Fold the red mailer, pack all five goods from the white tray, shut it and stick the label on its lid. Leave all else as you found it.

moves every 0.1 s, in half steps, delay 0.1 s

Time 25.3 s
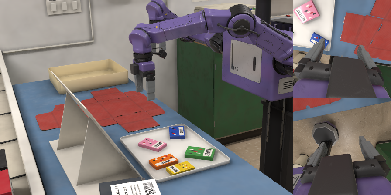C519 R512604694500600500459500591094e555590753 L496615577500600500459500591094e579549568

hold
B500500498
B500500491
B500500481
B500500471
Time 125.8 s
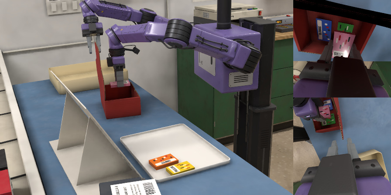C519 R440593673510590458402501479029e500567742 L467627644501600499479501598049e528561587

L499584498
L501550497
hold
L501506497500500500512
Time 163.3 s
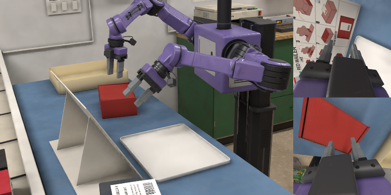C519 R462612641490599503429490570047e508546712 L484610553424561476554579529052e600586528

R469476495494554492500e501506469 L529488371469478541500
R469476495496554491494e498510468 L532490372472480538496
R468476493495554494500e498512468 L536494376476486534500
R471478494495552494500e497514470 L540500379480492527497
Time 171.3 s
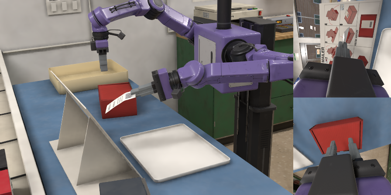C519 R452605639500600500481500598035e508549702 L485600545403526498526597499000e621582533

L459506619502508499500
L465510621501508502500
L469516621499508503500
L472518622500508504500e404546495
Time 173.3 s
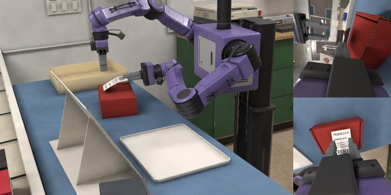C519 R452605639500600500481500598035e508549702 L472616643402509483509600501000e536621569

hold
Le494484496
Le484460494
Le476436491
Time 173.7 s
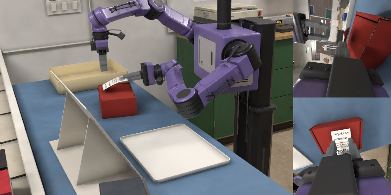C519 R452605639500600500481500598035e508549702 L472616643402509483509600501000e536620569

Le474426497
Le475422499
Le478422504
Le481422507
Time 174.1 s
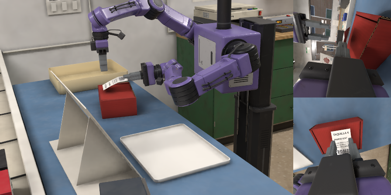C519 R452605639500600500481500598035e508549702 L472616643402508483508600501000e531607568

hold
hold
hold
hold
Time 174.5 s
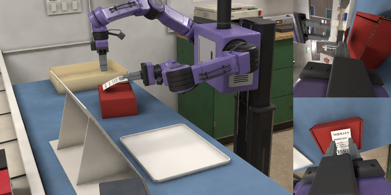C519 R452605639500600500481500598035e507549702 L472616643402508483508600501000e529597569

R502532499500502500500 L499516503501500497500
R502566499500504500500 L498530505502500495500
R499590498 L500536504504500485500
R495590498 L501532502506500475500
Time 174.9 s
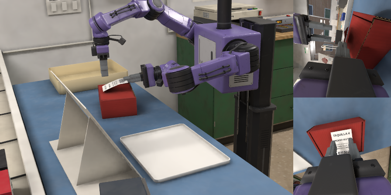C519 R452613639500600500483500599035e507550702 L472620643402511483511599502000e528598570

R495578498e485528501 L500526500506500466500
R497560499e487524504 L502520499505500464500
R500540500 L503512501503500474500
R502524499 L501504502503500488510
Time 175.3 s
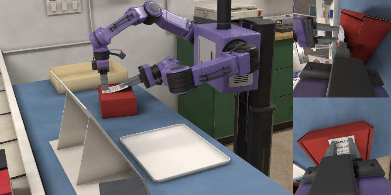C519 R451627638500600500483500599035e504555702 L472625643407532484531595505000e529598569

L501500502501500497509
hold
hold
L500500500
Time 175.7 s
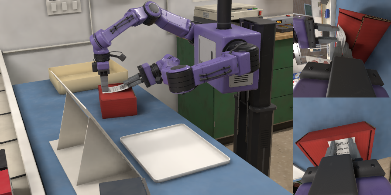C519 R451628639500600500483500599035e503556702 L473625643408534484534594506009e529598569

L509496500
L521490503
L544482508
L561480511
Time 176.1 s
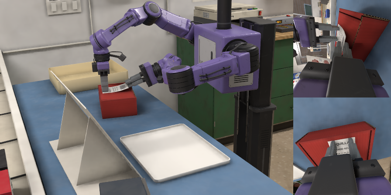C519 R451628639500600500483500599035e503556702 L475624644407534484534594506009e529598569

L558502510
L538534506
L510558502e502530510
L490562498
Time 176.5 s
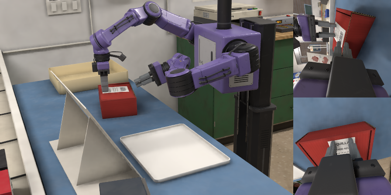C519 R451628639500600500483500599035e503556702 L485626645407534484534594506009e529602571

L483546497
R504508500 L483526497
R517508503
R534508506 L495504498
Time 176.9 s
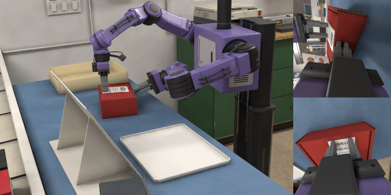C519 R452628639500600500483500599035e503556702 L482634645407534484534594506009e529604571

R548508508
R558510510
R561508511
R562508510
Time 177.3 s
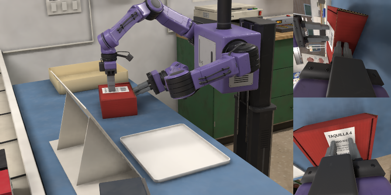C519 R460628640498600500483500599035e506550706 L482634645407534484534594506009e529603571

R559508512e511478523
R555508509 L496500500
R549508510
R537506507
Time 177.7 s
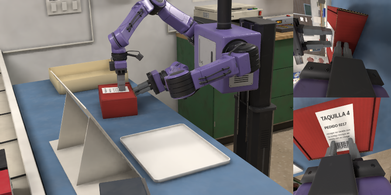C519 R470629642499600500483500599035e509545710 L482634645407534484534594506009e529603571

R522506505
hold
hold
R503506501
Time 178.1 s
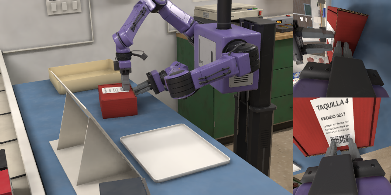C519 R474629643499600500483500599035e510542712 L482634645407534484534594506009e529603571

hold
R502480504501500497503 L513490494502500490520
R500438509 L543470484504500476500
R494404529499500498515e523472540 L559452470506500462526e520496462
R492402562e525472566 L552442455508500452500e525482450
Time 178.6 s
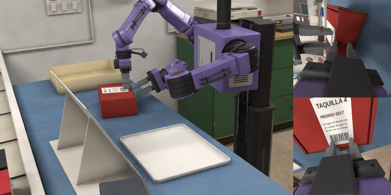C519 R474625643500600500483500599038e512541713 L485632644410541484540591507029e530603569

R488418590500500500514e524476584 L535440448508500447517e527464445
R484430605e529480588 L525438446509500445500e530448446
R481436609502500499514e530486586 L524438444509498445517e531440450
R484436610e532492582 L527436441509498445500e533436453
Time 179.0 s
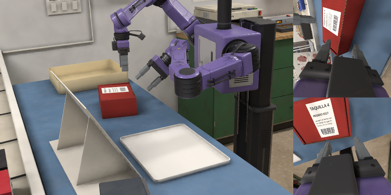C519 R472608658500600499483501599065e517536727 L493621635428568487567573511063e535597559

R488446587 L524448453507500455500e528448467
R495470549 L515470475505500473500
L505490491
R496500502
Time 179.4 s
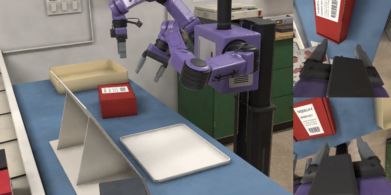C519 R470598674500600499483501599079e522535740 L497611626450586491585551515080e540588552

L499500498
hold
hold
R502498504
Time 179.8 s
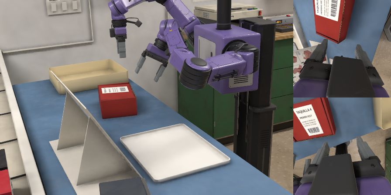C519 R470598674500600500483500599079e522535739 L497611626451587491585550515080e540587552

L501498502
R501498502
hold
hold
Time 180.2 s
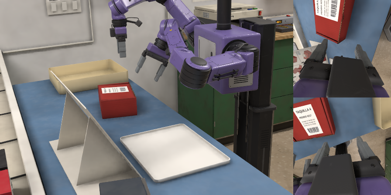C519 R470598674500600500483500599079e522535740 L497611626451587491585550515080e540587552

hold
hold
hold
hold
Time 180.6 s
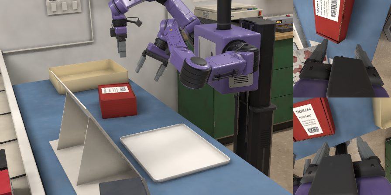C519 R470598675500600500483500599079e522535740 L497610626451587491585550515080e540587552

hold
hold
hold
hold
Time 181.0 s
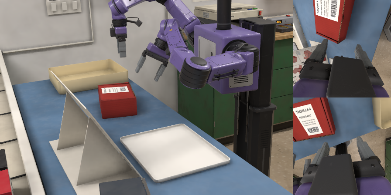C519 R470598675500600500483500599079e522535740 L497610626451587491585550515080e540587552

done
